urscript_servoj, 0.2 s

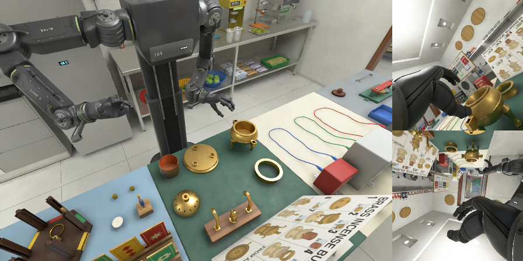R joints 62 98 -103 121 38 59 -112, 394 -291 405, 68 31 66, -4 92 -40, 31, tips 13 17 105, 20 61 106, 5 61 105, -8 34 56, -18 32 50. L joints -26 13 -43 118 -96 -72 89, 343 138 169, 69 36 -63, -55 -30 -78, 59, tips 13 -3 104, 20 -75 105, 5 -76 105, -8 -34 55, -18 -33 50. Torso joints 854. Base. Camera 872 -298 705, -64 33 -69, 49 87 -4
servoj([1.0842, 1.7155, -1.7895, 2.1141, 0.6691, 1.0288, -1.9568]) # right
rq_move(158) # right
set_thumb([0.013, 0.017, 0.105]) # right
set_index([0.020, 0.061, 0.106]) # right
set_middle([0.005, 0.061, 0.105]) # right
set_ring([-0.008, 0.034, 0.056]) # right
set_little([-0.018, 0.032, 0.050]) # right
servoj([-0.4555, 0.2356, -0.7500, 2.0660, -1.6806, -1.2590, 1.5601]) # left
rq_move(68) # left
set_thumb([0.013, -0.003, 0.104]) # left
set_index([0.020, -0.075, 0.105]) # left
set_middle([0.005, -0.076, 0.105]) # left
set_ring([-0.008, -0.034, 0.055]) # left
set_little([-0.018, -0.033, 0.050]) # left
set_torso([0.854])
set_base([0.000, 0.000, 0.0000])

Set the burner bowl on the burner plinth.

servoj([1.0373, 1.6651, -1.8752, 2.1634, 0.8569, 1.0940, -2.0457]) # right
set_ring([-0.008, 0.034, 0.055]) # right
set_little([-0.017, -0.033, 0.050]) # left
set_base([0.000, 0.000, -0.0001])
